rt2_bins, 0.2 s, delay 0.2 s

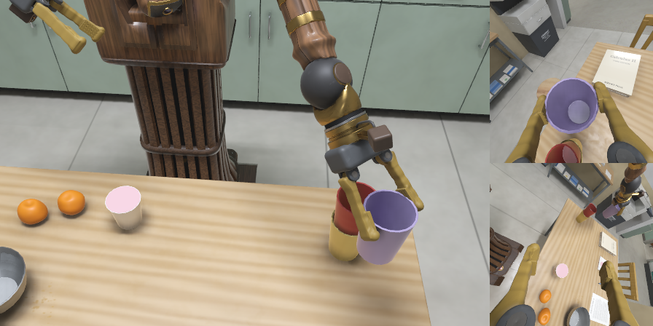R 404 -40 363, 18 75 -64, 92 10 38, 100. L 675 468 269, 60 50 -63, 64 -77 0, 74. Camera 1069 298 785, -68 -6 -73, -9 100 0

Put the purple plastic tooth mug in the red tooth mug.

0 128 128 128 128 128 128 0 122 127 130 128 129 125 80
